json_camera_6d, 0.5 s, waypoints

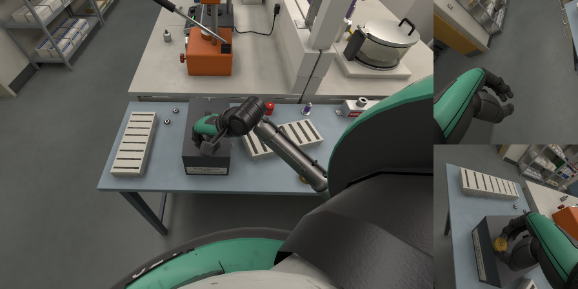R -28 11 598, 0 59 81, -75 -53 39, 15, tips 11 32 123, 24 65 125, 6 58 123, -10 43 56, -22 42 51. L -550 173 310, -2 58 82, 48 72 -50, 9, tips 14 -35 124, 23 -59 126, 6 -59 125, -10 -41 66, -21 -40 59. Base. Head -29 54. Camera 630, 0 -58 -82
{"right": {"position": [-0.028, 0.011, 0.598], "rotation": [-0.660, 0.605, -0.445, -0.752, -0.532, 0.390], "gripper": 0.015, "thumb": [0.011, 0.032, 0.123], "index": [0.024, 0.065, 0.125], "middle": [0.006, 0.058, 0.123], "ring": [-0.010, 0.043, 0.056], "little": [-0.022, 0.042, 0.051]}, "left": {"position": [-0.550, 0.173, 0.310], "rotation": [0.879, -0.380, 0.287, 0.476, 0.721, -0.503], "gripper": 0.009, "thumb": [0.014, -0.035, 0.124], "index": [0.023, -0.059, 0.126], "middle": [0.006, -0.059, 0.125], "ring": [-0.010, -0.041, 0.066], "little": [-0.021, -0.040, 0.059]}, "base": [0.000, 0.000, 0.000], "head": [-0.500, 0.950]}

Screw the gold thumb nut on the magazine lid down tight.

{"right": {"position": [-0.030, 0.015, 0.595], "rotation": [-0.845, 0.427, -0.322, -0.535, -0.681, 0.500], "gripper": 0.000, "thumb": [0.028, 0.060, 0.111], "index": [0.021, 0.044, 0.117], "middle": [0.006, 0.052, 0.122], "ring": [-0.011, 0.043, 0.055], "little": [-0.022, 0.042, 0.051]}, "left": {"position": [-0.551, 0.174, 0.309], "rotation": [0.879, -0.380, 0.287, 0.476, 0.722, -0.502], "gripper": 0.008, "thumb": [0.014, -0.035, 0.124], "index": [0.023, -0.059, 0.126], "middle": [0.007, -0.059, 0.125], "ring": [-0.010, -0.041, 0.066], "little": [-0.021, -0.040, 0.059]}, "base": [0.000, 0.000, 0.000], "head": [-0.499, 0.950]}
